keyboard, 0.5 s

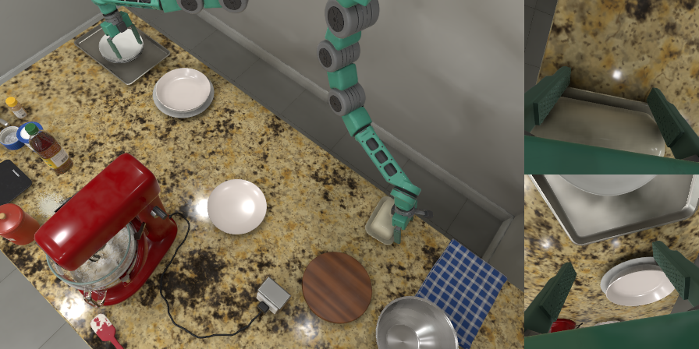R -508 1298 1255, 24 95 -21, 64 0 77, 104. L 612 1415 499, 29 93 -21, -57 -1 -82, 104. Base. Camera 1439, 4 89 45, 100 -5 0

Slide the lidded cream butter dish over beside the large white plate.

L> a101 w70 q3
